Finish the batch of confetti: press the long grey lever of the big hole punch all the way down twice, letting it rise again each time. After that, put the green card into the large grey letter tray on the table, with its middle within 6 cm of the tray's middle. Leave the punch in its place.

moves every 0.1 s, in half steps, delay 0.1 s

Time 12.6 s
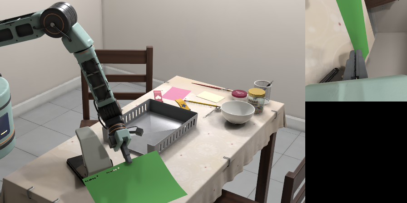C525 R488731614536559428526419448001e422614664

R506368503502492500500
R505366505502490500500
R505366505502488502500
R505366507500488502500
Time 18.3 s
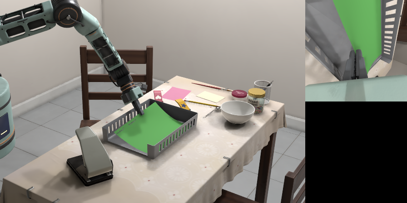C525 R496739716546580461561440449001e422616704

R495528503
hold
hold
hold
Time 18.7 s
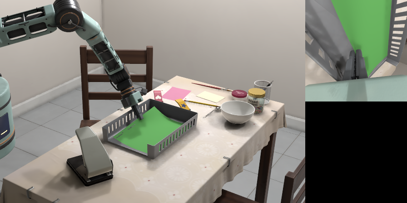C525 R495744717544582463562442447001e423620703

R500498498500500500512
R503494496
R501490496
R498486500
R491478507
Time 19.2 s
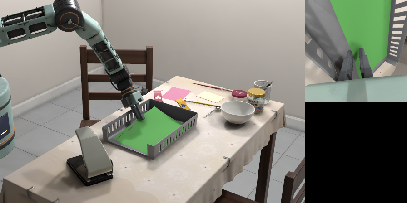C525 R496743716544582463562442447014e423619703

R484466514
R479456519
R479448519
R481436517
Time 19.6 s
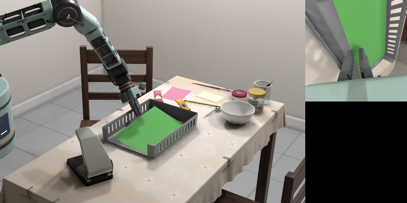C525 R493737719544582463562442447013e422615703

R484422512
R489404508498500498500
R493390505495500495540
R498380502488500488540
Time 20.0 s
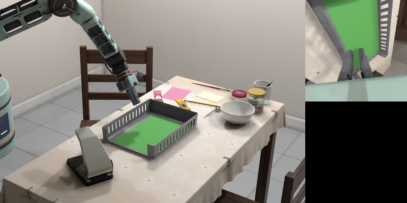C525 R491724721545581463562442448013e418605702

R498380500484502483540
R500398500483500481540
R500424498486502484540
R500456498491500491540
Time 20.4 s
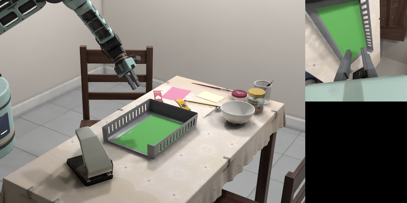C525 R490705721552573456556432453034e411593704

R500480500497500495532
R500494500
hold
hold
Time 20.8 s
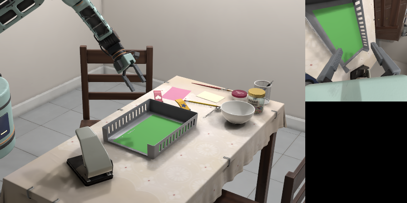C525 R491701721554571455554429454080e409590705

hold
hold
hold
hold
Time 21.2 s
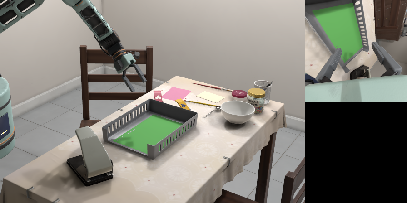C525 R491701721554571455554429454079e409590705

hold
hold
hold
hold
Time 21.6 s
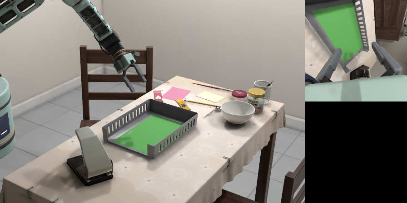C525 R491701721554571455554429454079e409590705

done
